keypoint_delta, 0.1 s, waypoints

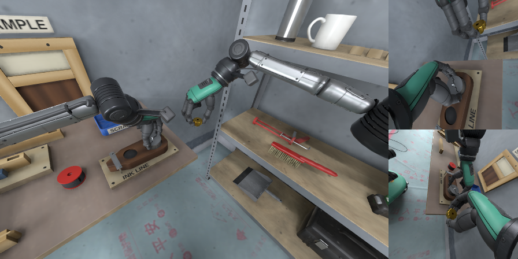R 31 277 379, 0 100 -1, -97 -1 -23, 23, tips 15 27 124, 24 65 125, 6 64 125, -10 43 56, -22 42 51. L -112 334 340, -1 100 0, -18 0 -98, 47, tips 16 -16 124, 24 -78 125, 7 -78 125, -10 -40 64, -21 -39 57. Base. Camera 393, 5 64 77, 100 -7 0

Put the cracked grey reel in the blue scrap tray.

R500500499486499499515500505t502517495i498492498m500492497r500500500l500500500 L499475500503500514499500486t501483498i499510499m500510498r500500497l500499498 B500500500
